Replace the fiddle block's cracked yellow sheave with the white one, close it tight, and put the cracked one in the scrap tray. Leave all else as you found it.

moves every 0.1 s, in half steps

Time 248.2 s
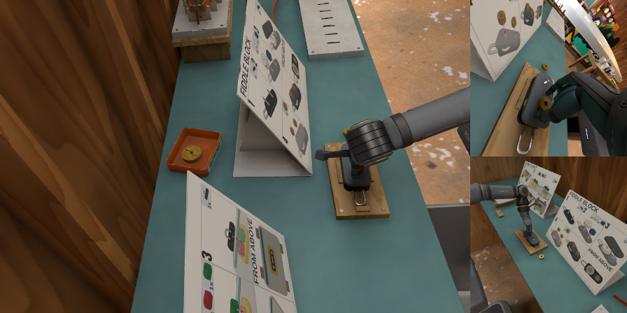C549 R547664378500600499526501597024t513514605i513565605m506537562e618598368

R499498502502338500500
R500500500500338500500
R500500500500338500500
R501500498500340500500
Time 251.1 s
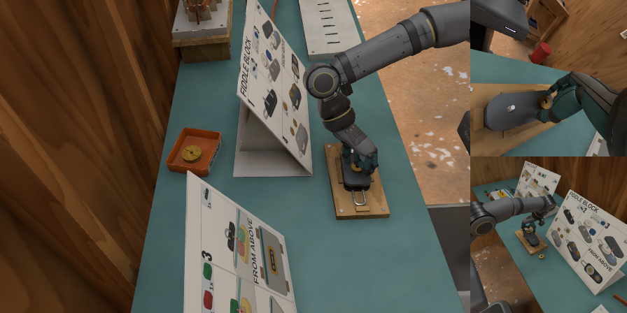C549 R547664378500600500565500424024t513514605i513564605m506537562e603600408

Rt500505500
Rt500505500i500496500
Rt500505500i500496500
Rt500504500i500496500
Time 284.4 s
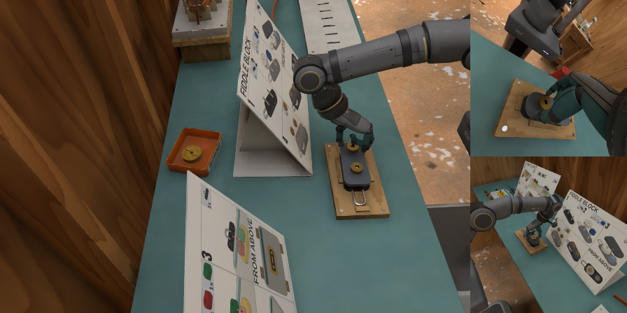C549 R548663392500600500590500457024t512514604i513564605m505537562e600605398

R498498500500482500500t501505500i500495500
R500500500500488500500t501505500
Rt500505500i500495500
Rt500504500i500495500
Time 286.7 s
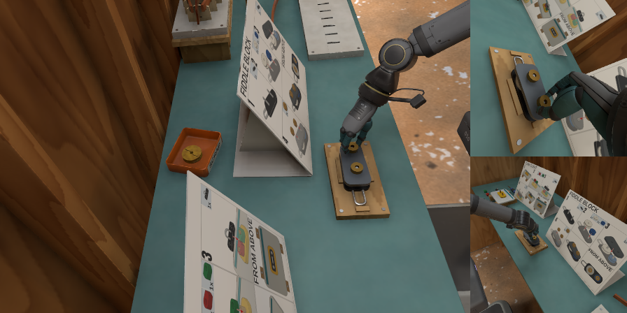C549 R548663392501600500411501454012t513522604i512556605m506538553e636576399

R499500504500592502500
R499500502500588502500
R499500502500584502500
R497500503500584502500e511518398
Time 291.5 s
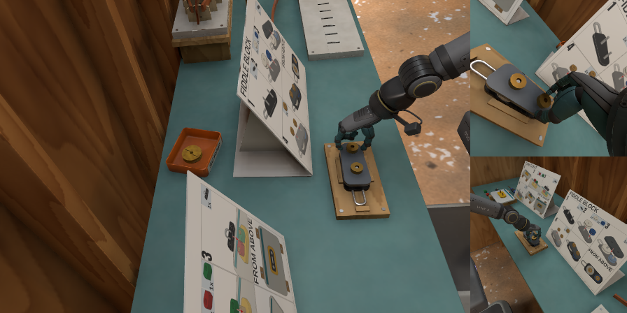C549 R548665393502600500401502515024t512514604i513565605m506537562e640576391

R497490503499416504500
R496490501499414502500
R496494499499406502500
R495496497496384501500e442518515
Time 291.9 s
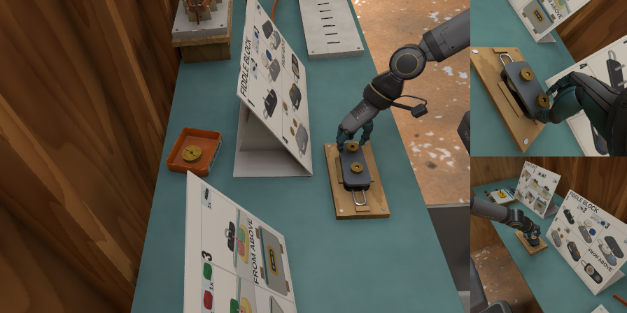C549 R547664393501600501404502470024t512514604i513565605m506537562e637576399

R495496497496362501500
R498496499496346501500
R498496500496340501500
R502500501496338501500
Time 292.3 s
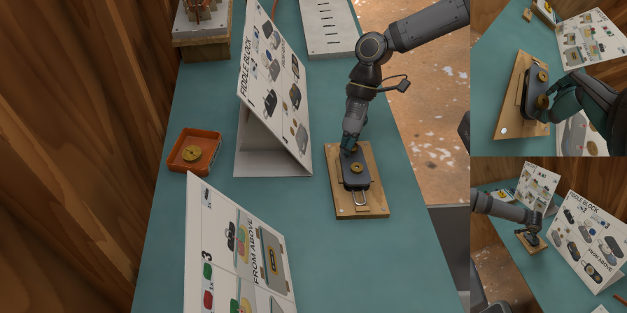C549 R547663392500600501457501410024t512514604i513565605m506537562e624581401

R502500501498338499500
R505502503498338499500
R505500503500338498500e409596492
R505500503500340498500
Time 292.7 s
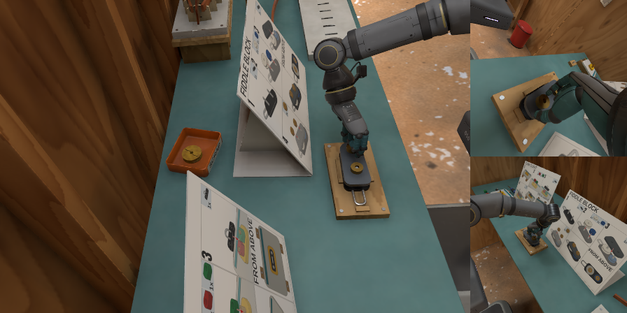C549 R547663392499600500542501409024t512514604i513565605m506537562e608594403

R503500503501354498500
R502500501501398498500
R500500502501444498500
hold
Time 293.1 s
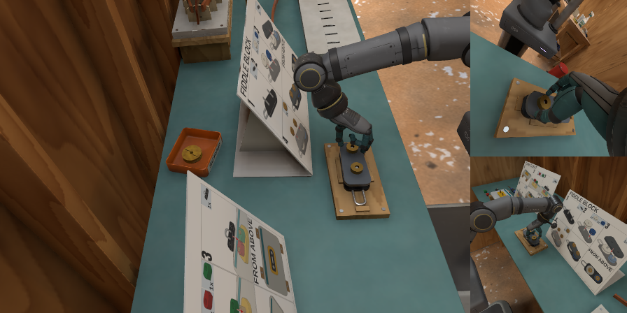C549 R548663392500600500588500453024t512514604i513565605m506537562e600605400

hold
hold
R500498502500492500500
R500498502500484500500t500503500i500497500
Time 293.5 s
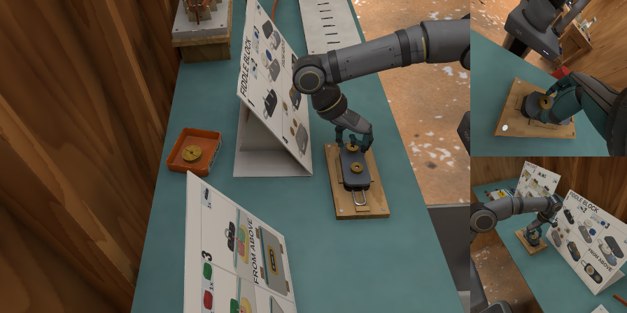C549 R548663392500600500590500456024t512514604i513565605m506537562e600605399

R500500500500484500500t500505500i500495500
R498500500i500495500
Rt500504500i500494500
Rt500504500i500494500
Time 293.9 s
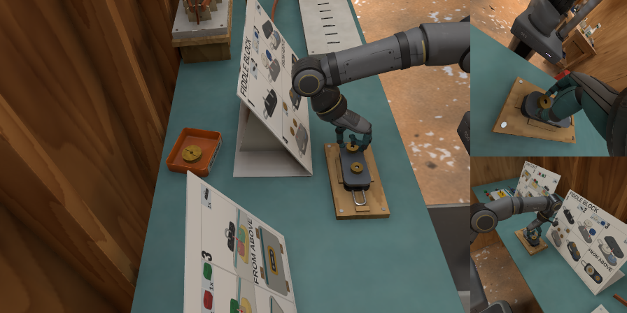C549 R547663392500600500593500462017t512518604i513559605m506537562e599606399

Rt500504500i500494500
Rt500504500i500499500
Rt500504500
R500500502t501501500i501495499
Rt501505499i501489498m500500499
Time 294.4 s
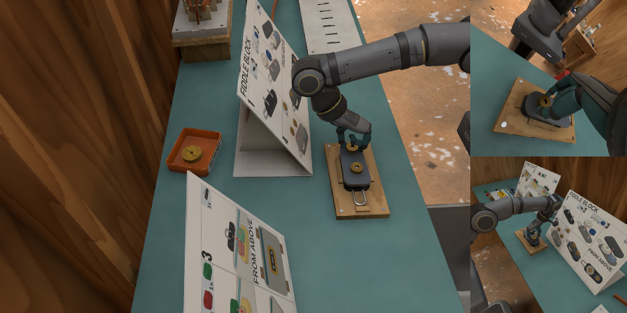C549 R547663392500600500593500462013t512522605i513558606m506537562e599607399

Rt501509497i502485496m500500497
Rt501512497i502485496
R499500502500508500500m500500497
R499500502500548500500m500500497
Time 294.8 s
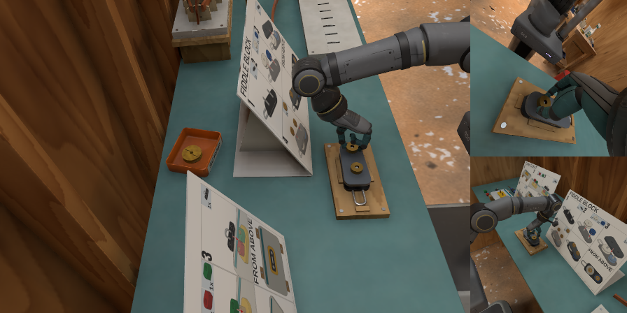C549 R548663392500600500592500462012t512522604i513556606m506537559e599606399

R499500502500596500500
R498498500500636500500m500500497e552424524
R498498500498656500500
R498498500498664500500
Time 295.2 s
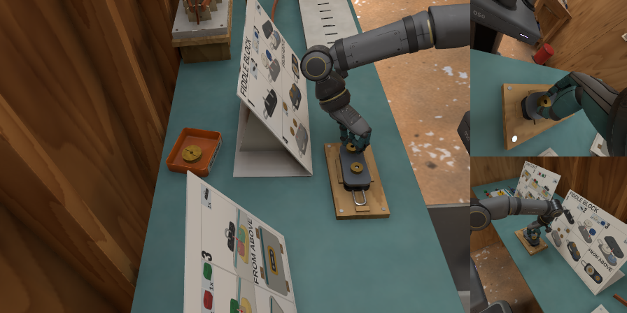C549 R548663392500600501556501417012t512522604i513556606m506537556e605597402

R499498502498666500500m500500498
R499498502500668500500
R497498503500666500500
R499500504500666500500m500501499
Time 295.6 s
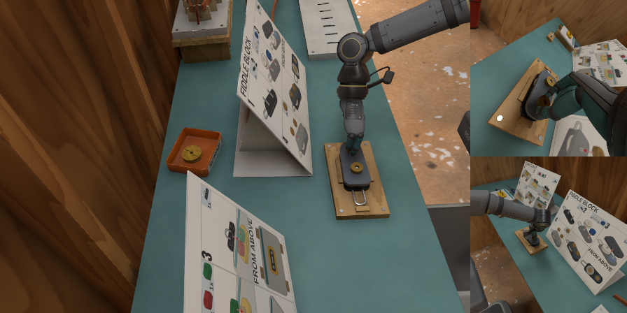C549 R547663392500600501471501404012t513522604i513555606m506537554e621583402

R499500504498660500500
R500500506499642502500
R500500506500620502500
R500500506500602502500e549488473
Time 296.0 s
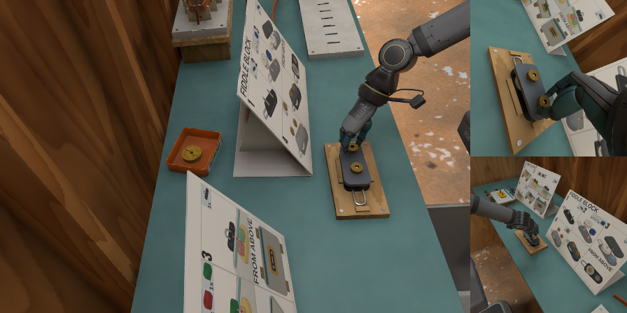C549 R547664392501600500411501454012t513522604i513556606m506538553e636576400

R499500504500592502500
R499500502500586502500
R499500502500584500500
R499500502502584500500
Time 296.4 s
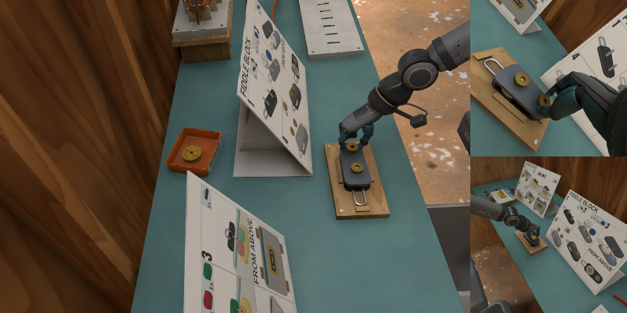C549 R548664392501600499400501496012t513522604i513556606m506538553e640576393

R497500505502596500500
R497498505504618501500
R497496505504640501500
R499494504506656500500
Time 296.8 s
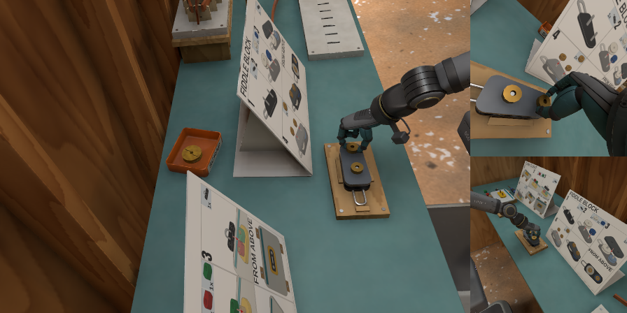C549 R547664392501600498417502556012t513521605i513555606m506538553e640583371

R499496502504662501500
R500498502504664501500
R500500500504664499500
R502500500503666497500i501489497
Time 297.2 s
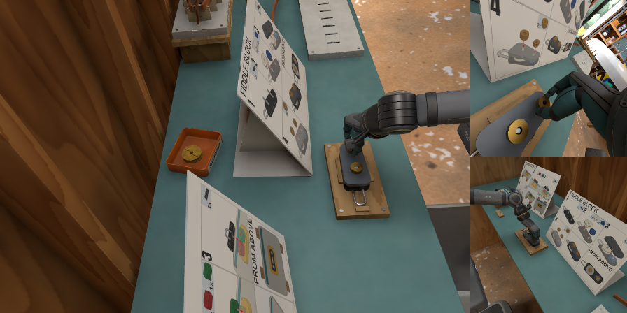C549 R547663393499600499490501599013t512520605i513554605m506538553e629603355

R502502501501666496500
R502502501499666496500
R502500501499642496500t504514496
R502500501501594496500
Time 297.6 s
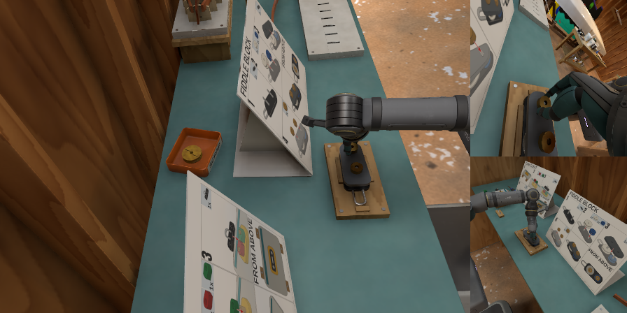C549 R547664392498600500570502571012t511521604i512555606m506538553e610615363

R502500501501548496500
Rt503512497i502487496
R500498502
hold
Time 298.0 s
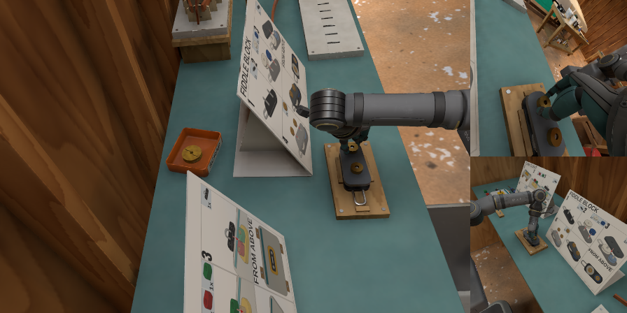C549 R548664392500600501583500555012t512521604i512555606m506538553e605617368

hold
Rt502510498i501490497
Rt501504499i501496499
Rt500499500i500501500
Rt500499500i500501500
Rt500498500i500501500
Rt500498500i500502500
Rt500495500i500506500m500500501
Rt501493500i500508499m500499504
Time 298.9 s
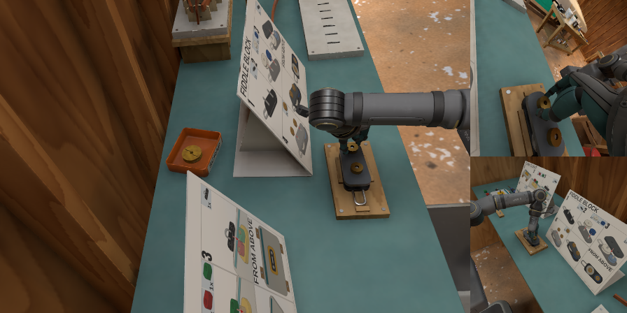C549 R548663392500600500583500555018t511518604i512559606m506538553e605617368

Rt501496500m500499506
Rm499499506
R500500502500494500500i500501500m499500505
R500500502498458500500e526492466
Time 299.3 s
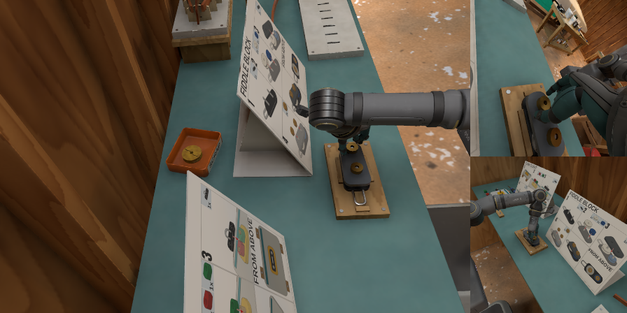C549 R548663392500600500583500555024t512514604i512565605m505536559e605617368

R500500502498410500500m500500502
R501498504500372500500
R501498504502350500500
R501496504502342500500
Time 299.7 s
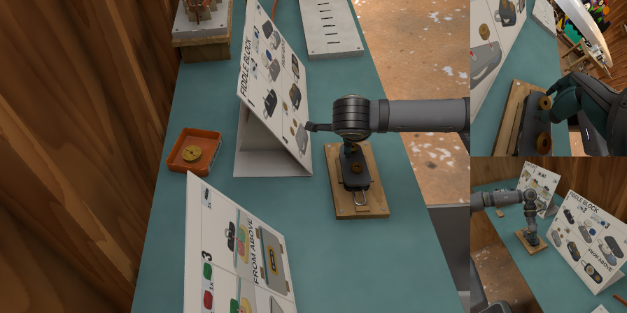C549 R547664392499600499551501586024t512514604i512565605m505536562e617611358

R499498504502340500500
R501498504502340501500
R501500504502340501500
R500502502502340501500
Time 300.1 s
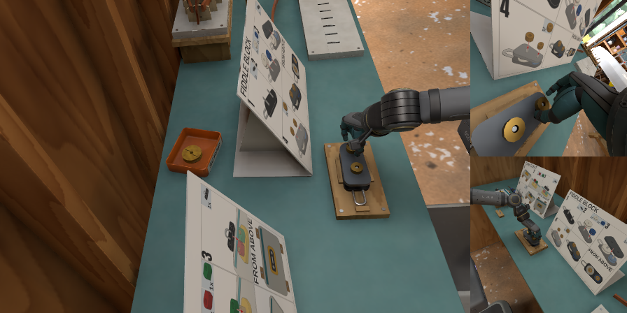C549 R547663393500600499459501591024t512514604i512565605m505536562e635596357

R500504502502342500500
R500504500500358502500
R500502498499378502500
R498498499499394502500e500452645
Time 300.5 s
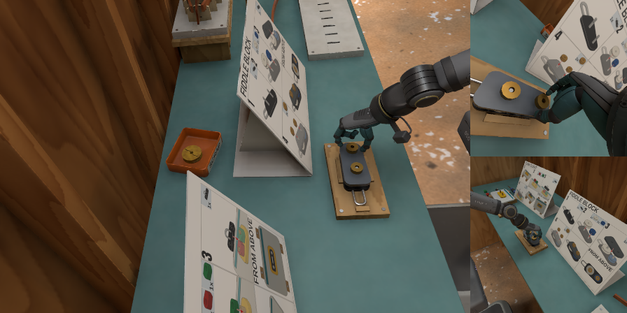C549 R547665393502600500407502536024t512514604i512565605m505536562e640579380

R498494499499404502500
R496492501499410504500
R496490501499412504500
R496490501499414502500
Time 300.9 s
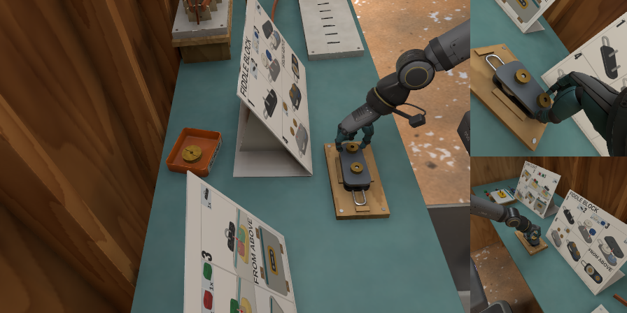C549 R547665393502600501401502487024t512514604i512565605m505536562e639576396

R496492499499398502500
R497496497496376501500
R497496497496356501500
R498496499494346501500
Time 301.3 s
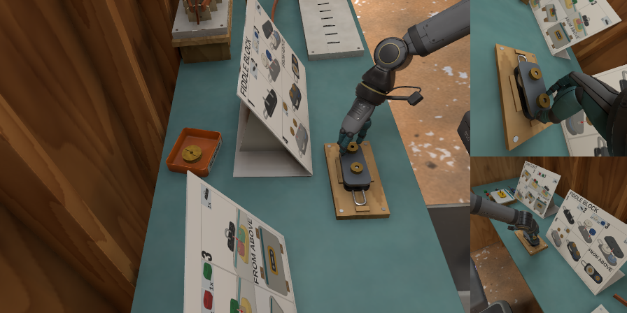C549 R547664392501600502426502432024t512514604i512565605m505536562e631578400

R500496500496342501500
R502498501496340499500
R502500501498340499500e392584507
R503502503498342499500
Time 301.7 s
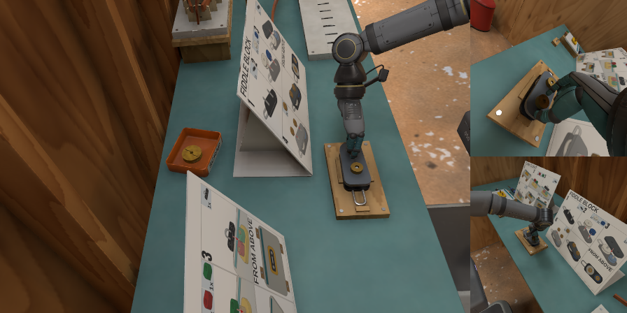C549 R547663392499600501503501400024t512514604i512565605m505536562e615588403

R503502503500376498500
R503500503500422498500
hold
hold
